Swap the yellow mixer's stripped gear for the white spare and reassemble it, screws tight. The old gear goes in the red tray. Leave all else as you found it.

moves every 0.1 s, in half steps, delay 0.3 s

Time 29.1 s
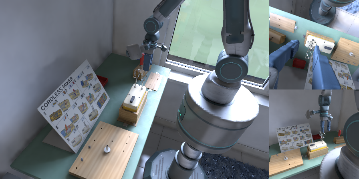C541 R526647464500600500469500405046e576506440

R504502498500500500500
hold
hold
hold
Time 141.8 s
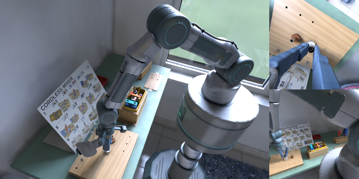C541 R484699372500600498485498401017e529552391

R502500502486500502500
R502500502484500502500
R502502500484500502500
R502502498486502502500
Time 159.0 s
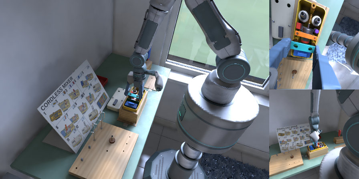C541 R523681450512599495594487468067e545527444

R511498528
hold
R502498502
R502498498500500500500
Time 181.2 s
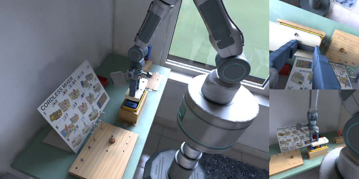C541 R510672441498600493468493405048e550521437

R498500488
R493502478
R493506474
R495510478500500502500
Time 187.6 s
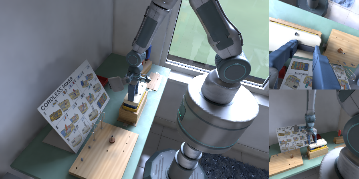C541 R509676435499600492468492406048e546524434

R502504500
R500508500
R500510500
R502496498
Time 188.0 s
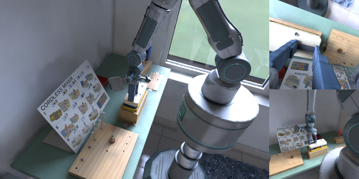C541 R509677435499600492468492406048e545524434

hold
R504492500
hold
hold
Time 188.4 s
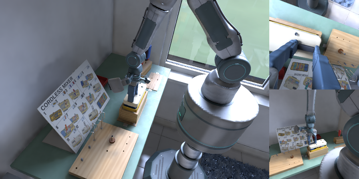C541 R509677435499600492468492406048e545524434

hold
R502484500
R502470502
R504472512
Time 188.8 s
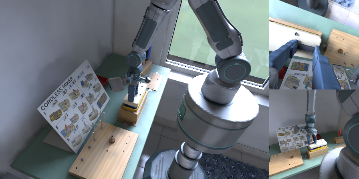C541 R509677435499600492468492406048e545524434

R509484524
R509492528
R507496522
R504498512
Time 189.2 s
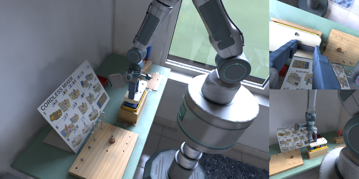C541 R510672438499600492468492406048e549521436

hold
hold
hold
hold
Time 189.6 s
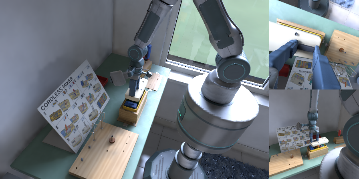C541 R510672441499600492468492406048e549521438

hold
hold
R500498486
R495500474
R493506472
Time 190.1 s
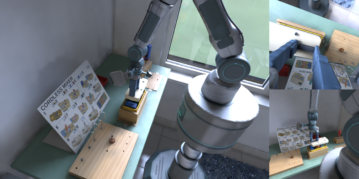C541 R510672441499600492468492406048e549521437

R493510478
R498512488
R502512496
R502506500
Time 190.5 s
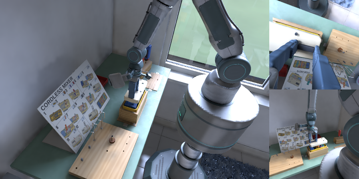C541 R509674436500600492468492406048e547522434

hold
R502498500
hold
hold
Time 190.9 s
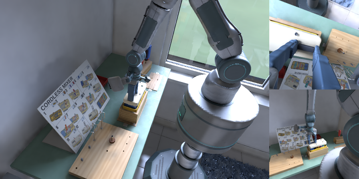C541 R509676435499600492468492406048e546524434

R502502500
R502508500
R502510500
R502508500
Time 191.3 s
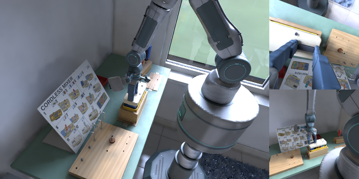C541 R509676435499600492468492406048e546524434

R502506500
R502508500
R502506500
R502504500
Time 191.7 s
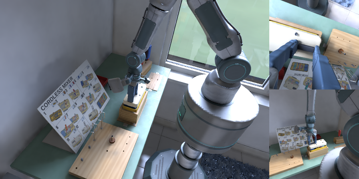C541 R509679435499600492468492406048e544526435

R502504500
R502506500
R502506500
R502510498
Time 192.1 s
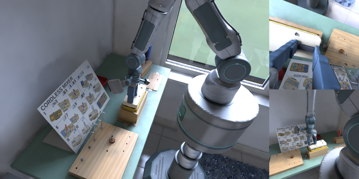C541 R509680435499600492468492406048e542527435

R502496498498500500500
hold
hold
hold
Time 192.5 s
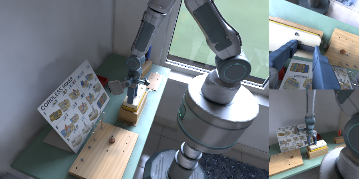C541 R509681435499600494468494405048e542527434

hold
hold
hold
hold
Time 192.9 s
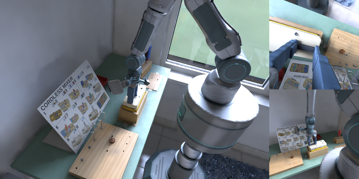C541 R509681435499600492468492406048e542527435

hold
R502484500
R502470500
R504460500
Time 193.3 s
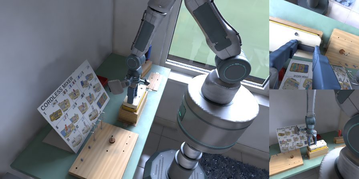C541 R509681435499600492468492406048e542527435

R504460502
R506472514
R511486524
R511496526
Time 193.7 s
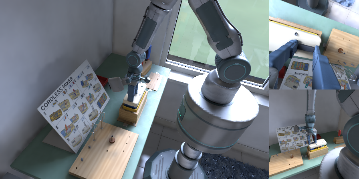C541 R509675435499600492468492406048e548522434

R508498520
hold
hold
R502496500
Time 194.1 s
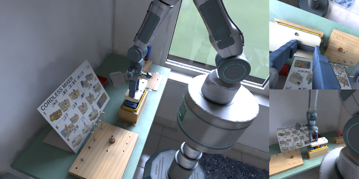C541 R510672440499600492468492406048e550521437

hold
hold
hold
hold
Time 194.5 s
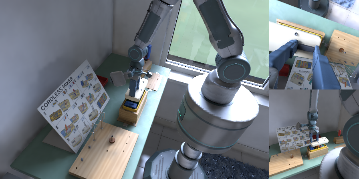C541 R511672440499600492468492406048e550521437

hold
R498500488500500498500
R493504476
R493508472500500498500
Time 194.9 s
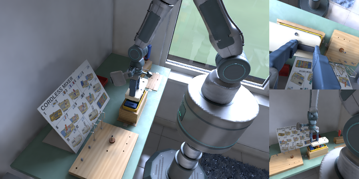C541 R511672441499600492468492406048e550521437

R495510478
R498512488
R500512496
R502506500
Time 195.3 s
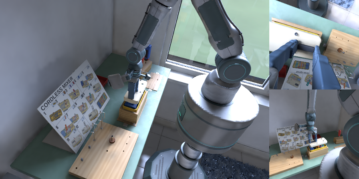C541 R509674435501600492468493406048e547523434

hold
hold
R504498500
R502502500
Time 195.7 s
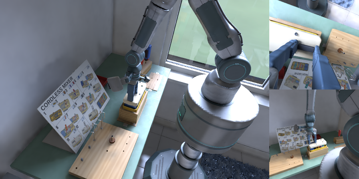C541 R509676435501600492468492406048e546524434

R502508500
R502510500
R502508500
R502508500
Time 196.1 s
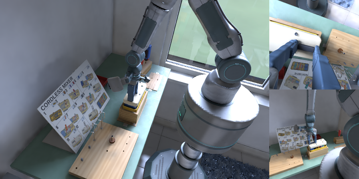C541 R509677435501600492468492406048e545525435

R502508500
R502506500
R502504500
R502504500
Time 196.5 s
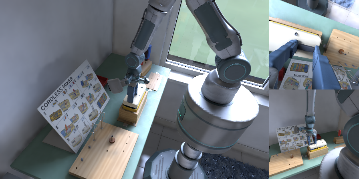C541 R509680435501600492468492406048e543527435

R502504500
R502506500
R502510500
R502498500500500500500
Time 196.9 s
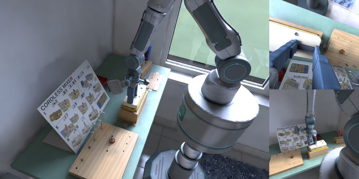C541 R509681435500600492468493406048e542527435

hold
hold
R504496500498500500500
hold
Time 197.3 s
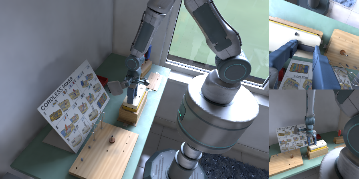C541 R509681435500600493468493406048e542528435

R502498500
hold
hold
hold
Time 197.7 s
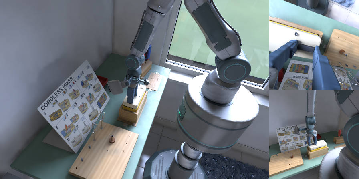C541 R509681435500600492468492406048e542528435

hold
R504484500
R504468500
R502460500500500498500
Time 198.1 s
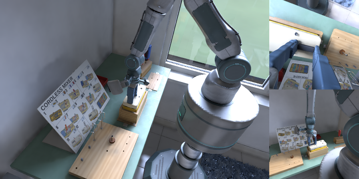C541 R509681435500600492468492406048e542528435

R502462502
R504472514
R511484524
R511494526
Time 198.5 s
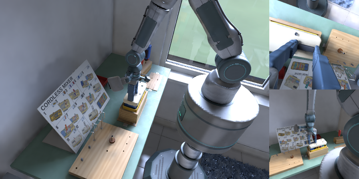C541 R509674435501600491468492406048e547523434

R508498520
R506498510
hold
hold
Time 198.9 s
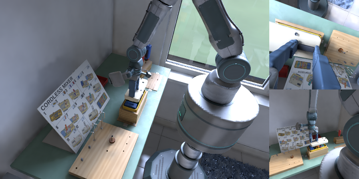C541 R510672440501600491468492406048e549522437

hold
hold
hold
hold
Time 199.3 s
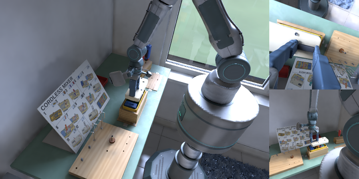C541 R511672441501600491468492406048e549522437

R498498488
R493500476
R493506472
R495510476
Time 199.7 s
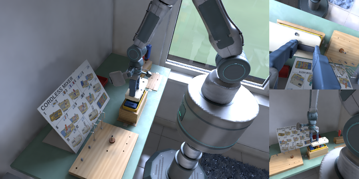C541 R510672440501600491468492406048e549522437

R498512488498500502500
R500512498
hold
R502500500
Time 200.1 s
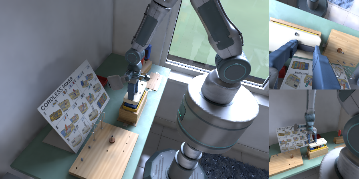C541 R509675435501600491468492406048e546523434

hold
hold
hold
R502502500
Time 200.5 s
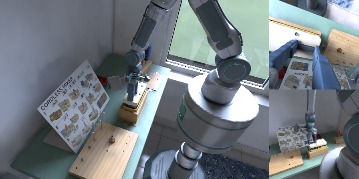C541 R509676435500600491468491406048e546524435

R504508500
R502510500
R502508500
R502508500
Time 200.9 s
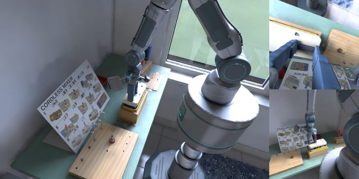C541 R509677435501600491468491406048e545525435

R504508500
R502506500
R502504500502500500500
R502504500
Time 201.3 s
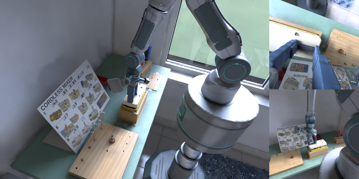C541 R509680435501600491468491406048e543527435

R502504498
R502506500
R502508500
R502510498
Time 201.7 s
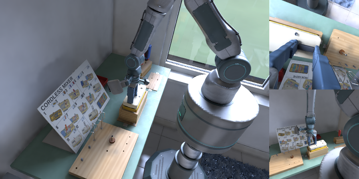C541 R509681435501600491468492406048e542528435

R502496500500500500500
R502494500496500498500
hold
hold
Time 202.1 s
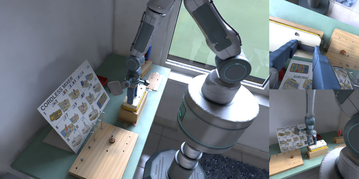C541 R509681435500600493468494405049e542528434

hold
hold
hold
R502498500
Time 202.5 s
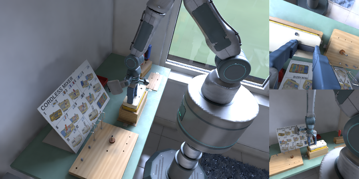C541 R509681435501600491468492406049e542528435

hold
hold
R502484498
R502468498
R504458500
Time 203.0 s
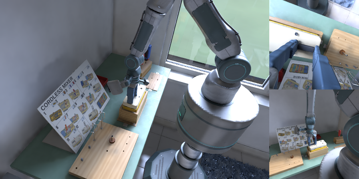C541 R509681435501600492468492406049e542528435

R504460502
R506472514
R509484524
R511494526
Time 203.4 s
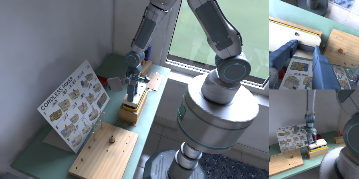C541 R509675435501600492468492406049e547523434

R508496520
R506498510
hold
hold
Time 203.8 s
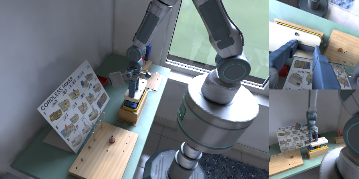C541 R510672440501600491468492406049e549521437

hold
hold
hold
hold
